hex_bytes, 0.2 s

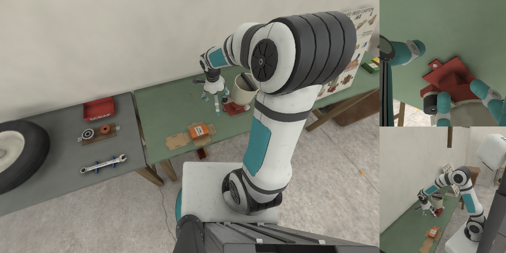R 146 624 536, 25 97 9, 91 -26 32, 65, tips 0 -45 147, 113 -37 129, 26 36 147, -17 26 143, -113 -37 129. Base. Camera 1581, 0 88 48, 100 0 0

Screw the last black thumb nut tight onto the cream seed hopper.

76C88982A8008008008908008008008008008008008008007EA83D808800800800800800800
